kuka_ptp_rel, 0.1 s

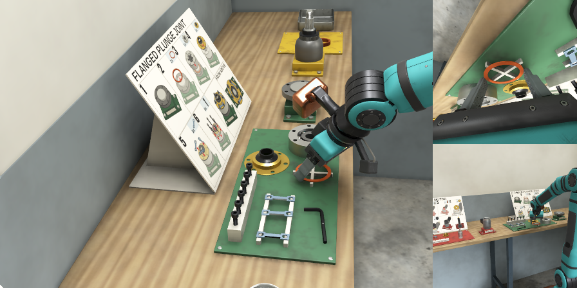R joints 16 -9 126 -23 35 41, 595 -204 829, 40 -35 -85, 66 75 0, 72. Camera 654 687 1427, 13 -85 -51, -99 -11 -8

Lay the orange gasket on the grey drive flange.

PTP_REL {A1 0.06, A2 -0.19, A3 -0.38, A4 0.35, A5 0.50, A6 -0.46}
GRIP(70.0)
